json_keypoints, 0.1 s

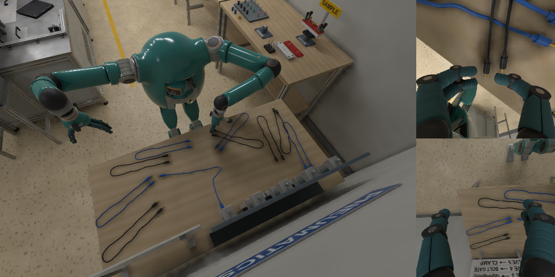R 315 -464 255, 0 0 -100, 0 100 0, 126, tips 0 -75 146, 12 74 147, -12 74 147. L 369 106 37, -7 -7 -100, 70 -72 0, 26, tips 0 23 130, 12 -21 131, -12 -21 131. Base. Camera 872 -173 974, -42 20 -88, 40 92 2
{"right": {"points": [314.7, -464.2, 375.2, 314.8, -537.3, 255.3, 314.7, -391.2, 255.2], "thumb": [0.0, -74.9, 145.6], "index": [11.5, 73.6, 146.7], "middle": [-11.5, 73.6, 146.7]}, "left": {"points": [376.4, 114.1, 156.0, 384.7, 89.2, 36.7, 352.4, 122.5, 36.5], "thumb": [0.0, 22.5, 129.6], "index": [11.5, -21.1, 130.5], "middle": [-11.5, -20.8, 130.7]}, "base": [0.0, 0.0, 0.000]}

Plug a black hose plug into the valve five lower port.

{"right": {"points": [314.6, -464.3, 375.2, 314.7, -537.3, 255.3, 314.7, -391.2, 255.2]}, "left": {"points": [375.3, 114.3, 151.1, 384.9, 91.0, 31.5, 353.1, 124.9, 31.3], "thumb": [0.0, 22.5, 129.7], "index": [11.5, -21.4, 130.6], "middle": [-11.5, -21.1, 130.9]}, "base": [0.2, -0.1, 0.000]}
